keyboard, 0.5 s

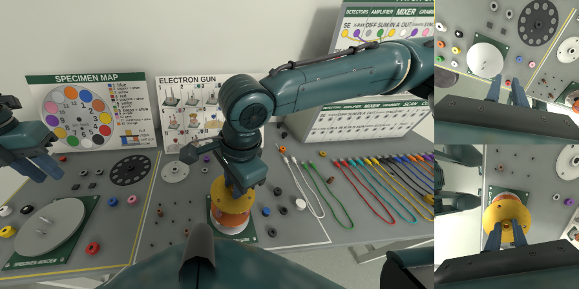R 36 307 189, 0 100 0, -47 0 88, 23. L -368 274 200, 0 100 0, 97 0 24, 23. Base. Camera 464, 0 68 74, 100 0 0

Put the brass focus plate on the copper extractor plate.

R> f6 x23
